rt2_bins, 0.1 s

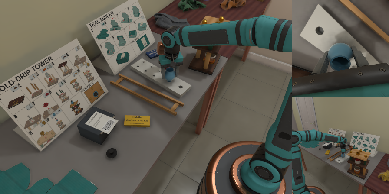R 651 -53 57, -1 0 -100, 64 77 -1, 59. Camera 210 736 821, 42 -55 -72, -80 -60 0

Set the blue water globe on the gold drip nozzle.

0 128 128 135 128 128 128 141
